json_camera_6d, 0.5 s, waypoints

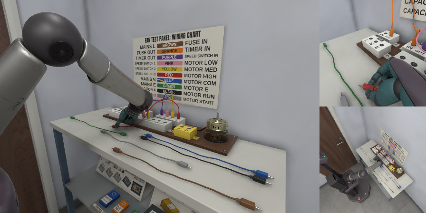R -206 87 772, -64 74 21, 3 -25 97, 1, tips 15 34 124, 16 56 125, 6 43 72, -10 40 63, -21 40 57. Base. Camera 302, 0 -97 -25
{"arm": {"position": [-0.206, 0.087, 0.772], "rotation": [-0.768, -0.624, -0.144, 0.025, -0.254, 0.967], "gripper": 0.001, "thumb": [0.015, 0.034, 0.124], "index": [0.016, 0.056, 0.125], "middle": [0.006, 0.043, 0.072], "ring": [-0.010, 0.040, 0.063], "little": [-0.021, 0.040, 0.057]}, "base": [0.000, 0.000, 0.000]}

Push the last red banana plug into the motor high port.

{"arm": {"position": [-0.200, 0.067, 0.766], "rotation": [-0.767, -0.625, -0.144, 0.026, -0.254, 0.967], "gripper": 0.000, "thumb": [0.016, 0.044, 0.120], "index": [0.018, 0.046, 0.121], "middle": [0.006, 0.043, 0.067], "ring": [-0.010, 0.040, 0.059], "little": [-0.021, 0.041, 0.054]}, "base": [0.000, 0.000, 0.000]}
